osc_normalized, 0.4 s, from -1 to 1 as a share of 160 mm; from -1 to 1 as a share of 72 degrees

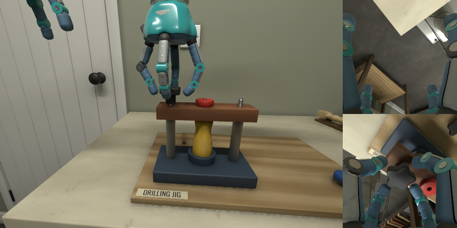R 446 -17 176, 0 -1 -100, -26 -97 1, 46, tips 0 -30 123, 29 0 123, 0 29 123, -29 0 123. L 407 196 270, 0 0 -100, 0 -100 0, 126, tips 0 73 123, 73 0 123, 0 -73 123, -73 0 123. Base. Camera 170 -5 214, 95 -5 -30, -5 -100 0

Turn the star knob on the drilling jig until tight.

[0.001, -0.002, 0.000, 0.000, 0.007, 0.714, 0.28, 0.000, 0.000, 0.000, 0.000, 0.000, 0.000, 0.000, 0.000, 0.000, 0.000, 0.000, 0.000, 0.000, 0.000, 0.000, 0.000, 0.000, 0.000, -1.00, 0.000, 0.000, 0.000, 0.000, 0.000, 0.000, 0.000, 0.000, 0.000, 0.000, 0.000, 0.000, 0.000, 0.000, 0.000]
